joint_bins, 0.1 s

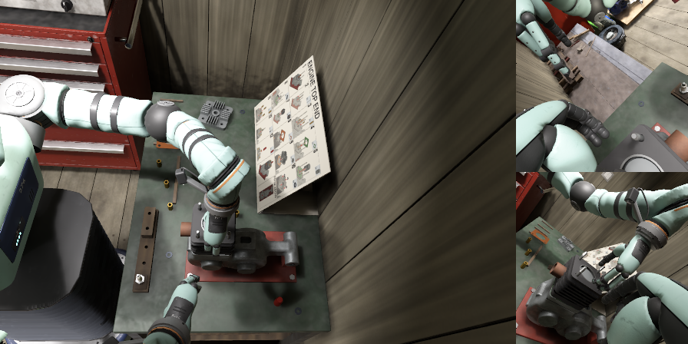R joints 59 43 6 112 136 -130 37, 476 -185 1081, 8 20 -98, 37 91 21, 49, tips 12 -3 105, 13 82 105, 6 37 62. L joints 99 19 -38 68 132 -135 28, 517 -36 1058, -2 35 -94, 0 94 35, 39, tips 13 -14 104, 18 -65 105, 3 -65 105. Torso joints 188. Base. Camera 512 -331 1797, 12 51 -85, 99 -2 13

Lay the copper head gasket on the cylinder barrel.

128 128 128 128 128 128 128 156 128 128 128 128 128 128 128 128 128 128 128 128 128 128 128 128 122 128 128 128 128 128 128 128 129 128 128 128 128 128
